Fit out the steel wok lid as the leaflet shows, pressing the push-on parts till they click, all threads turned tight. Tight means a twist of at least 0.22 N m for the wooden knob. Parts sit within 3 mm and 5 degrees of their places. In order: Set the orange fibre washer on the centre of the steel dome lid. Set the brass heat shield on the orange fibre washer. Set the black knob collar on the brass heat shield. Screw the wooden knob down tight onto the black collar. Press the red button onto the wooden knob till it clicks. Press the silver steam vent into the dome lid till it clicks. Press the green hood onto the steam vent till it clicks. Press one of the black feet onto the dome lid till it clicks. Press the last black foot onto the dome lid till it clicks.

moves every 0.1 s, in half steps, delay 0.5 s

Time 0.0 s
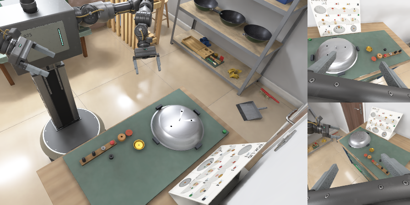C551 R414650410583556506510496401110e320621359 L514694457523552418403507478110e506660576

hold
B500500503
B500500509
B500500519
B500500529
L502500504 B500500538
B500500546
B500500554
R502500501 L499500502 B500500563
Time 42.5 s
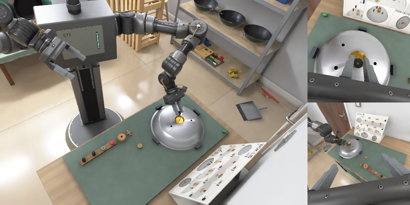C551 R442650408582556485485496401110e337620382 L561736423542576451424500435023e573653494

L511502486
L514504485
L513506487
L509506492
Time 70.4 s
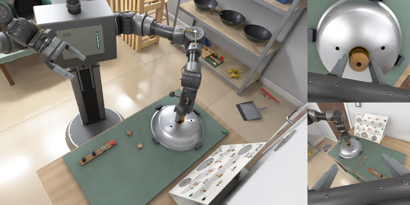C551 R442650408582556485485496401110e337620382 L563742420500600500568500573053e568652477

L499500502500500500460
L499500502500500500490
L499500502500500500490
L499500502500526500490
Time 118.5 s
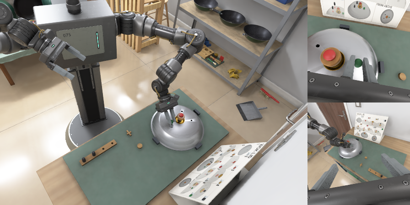C551 R442650408582556485485496401110e337620382 L551740409538574444416501445020e570658482

L501518498e498508499
L501518498e500512500
L501522498e500512500
L502524497
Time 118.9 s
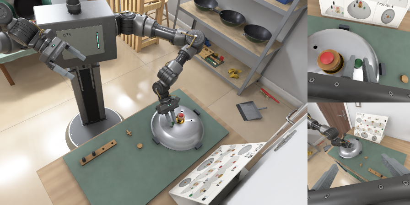C551 R442650408582556485485496401110e337620382 L552742408537574444416501445020e570660483

hold
hold
L502522497
hold
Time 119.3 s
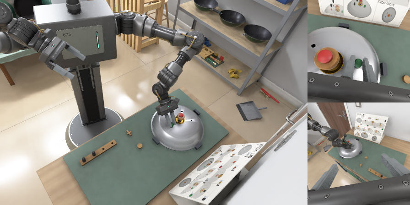C551 R441650408582556485485495401110e337620382 L552745408538573443416500445020e570662483

L502520497
L501512498
L500504500
L500500500
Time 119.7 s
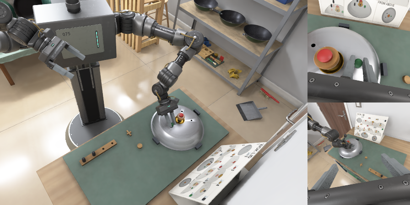C551 R441650409582555485485495401110e337620382 L552745408538572442417501445020e570662483

L498496499
hold
L498496499499500502500
hold
L499496502
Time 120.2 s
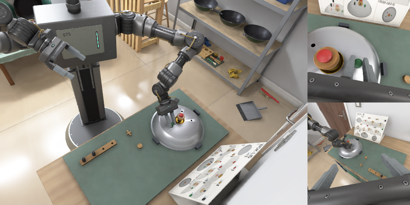C551 R442650408582556485485496401110e337620382 L552745408538573443416501445020e570662483

L499496502
L499498502
L499500502
L500502500501500498510
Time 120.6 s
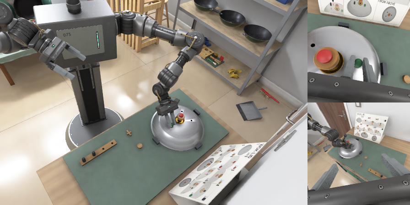C551 R442650408582556485485496401110e337620382 L552745408537574443416500445020e570661482

hold
hold
hold
hold
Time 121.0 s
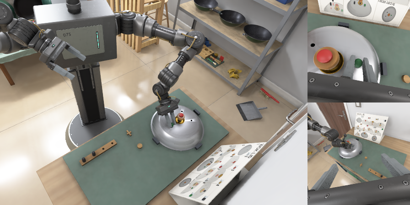C551 R442650408582556485485496401110e337620382 L552745408537574443416500445020e571662483

hold
hold
L499488502
L499480502500502500500
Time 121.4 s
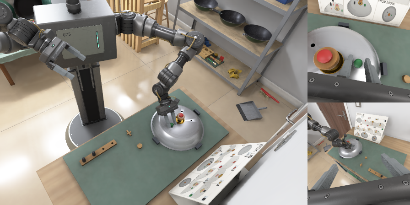C551 R442650408582556485485496401110e337620382 L552745408537574443416500445030e570662483

L500478500499510502500
L500484500500520500500
L502488501500528500500
L497492500500534500500
L486494495499538502500
L467494487499538502503
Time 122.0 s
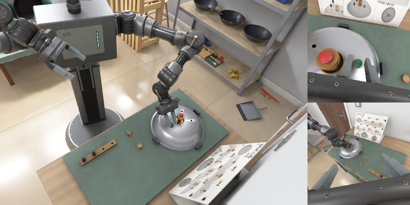C551 R442650408582556485485496401110e337620382 L552743408537573443416500446030e571660483

L434496474500532500500e496500479
L404498463500528500500e487496439
L390500455500524500500e478500417
L389500457500524500504e474502416
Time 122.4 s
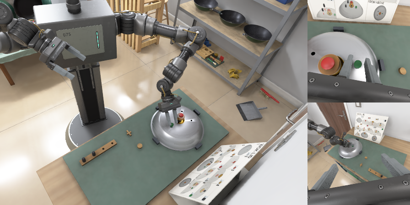C551 R442650408582556485485496401110e337620382 L552741408527574438408501461030e574661494

L386500457500524500500e466500410
L391500461502524501500
L389500460502524501500
L391500458500524500504
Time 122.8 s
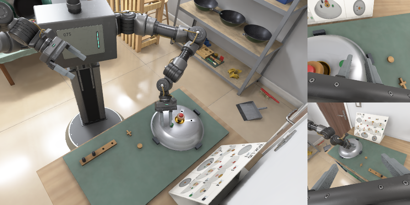C551 R442650408582556485485495401110e337620382 L540740404511574433401500484033e573661491

L386500457500524500500e444500416
L388500458500524500500
L389500460500522500500
L391502461502520501500
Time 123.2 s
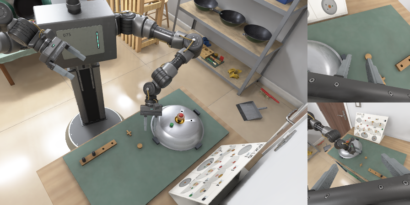C551 R442650408582556485485495401110e337620382 L517740395500574433400500501037e566661474

L391506461502516501500
L394512461500510500503e416508429
L393516462500502500500
L399518464500496500500
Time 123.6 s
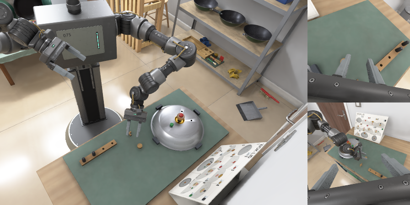C551 R442650408582556485485496401110e337620382 L494740386489574434402500517041e556662457

L411520468500492500500
L428520475500490500500
L449514484500490500500
L469508491
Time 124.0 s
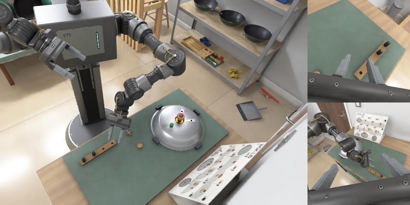C551 R442650408582556485485495401110e337620382 L472742377481575436404500529041e541664442

L486504495
hold
hold
hold
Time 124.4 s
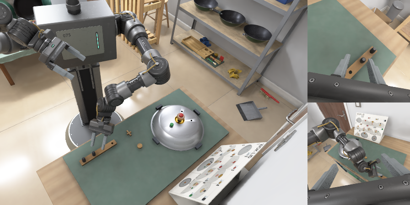C551 R441650408582556485485496401110e337620382 L454746370484575436403500524044e522668430

L500506497500498500495
L498516493500498500489
L497530490
L499538492
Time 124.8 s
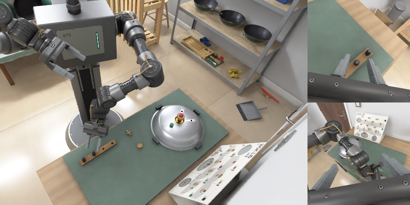C551 R442650408582556485485496401110e337620382 L450747369486575436402500522044e517669428

L500542497
L501538498
L500528500
L500520500
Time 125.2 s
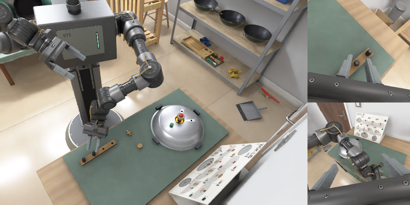C551 R442650408582556485485496401110e337620382 L449749368486575435402500521033e516671428

hold
hold
hold
L502500501500500500467
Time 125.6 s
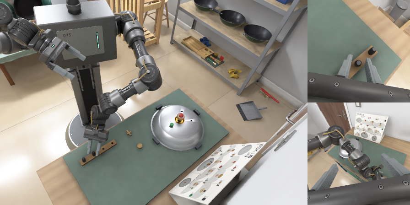C551 R442650408582556485485496401110e337620382 L449757367486575435402500521033e515676429

hold
hold
hold
hold
hold
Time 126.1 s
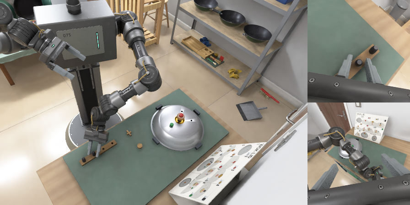C551 R442650408582556485485496401110e337620382 L449759367486575435402500521033e515678429

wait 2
L500490500e500486497
L502478501
L512460507500498500500
L530448513500494500500
L548430520500490500500
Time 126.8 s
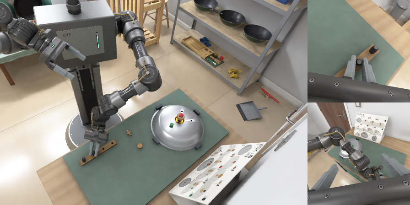C551 R442650408582556485485496401110e337620382 L449759367486575435402500521016e515678429

L559422525500488500500
L566416529500486500500
L571418530501486498500e544428519
L575424533501484498500e543426526
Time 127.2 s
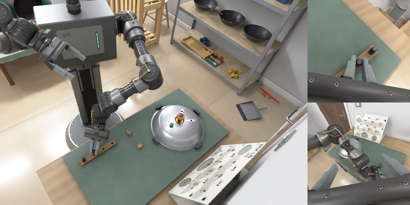C551 R442650408582556485485496401110e337620382 L451754368487575435402500520016e516675429

Re500500500 L583432537501484498500e550432534
L591446540500484500500e558446543
L598460543502484501500
L600470545502484501500
